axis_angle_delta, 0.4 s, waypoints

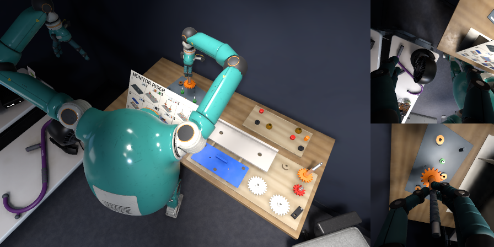R 517 -116 1032, -1 1 -100, -100 1 1, 3, tips 0 -13 145, 12 5 146, -12 9 147. L 332 410 1215, -1 -1 -100, 0 -100 1, 126, tips 0 75 145, 12 -74 147, -12 -74 147. Base. Camera -321 -329 1876, 51 16 -84, 24 -97 -3

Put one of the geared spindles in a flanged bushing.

right position: 7.2 11.6 -4.2; rotation: 0.03 -0.10 0.99 7.3; gripper: 0.0; thumb: 0.0 1.5 -0.6; index: 0.0 -1.1 -0.5; middle: 0.0 -1.3 -0.5
left position: 0.0 0.0 0.0; rotation: -0.85 -0.53 0.02 0.1
base: 0.0 0.0 0.0
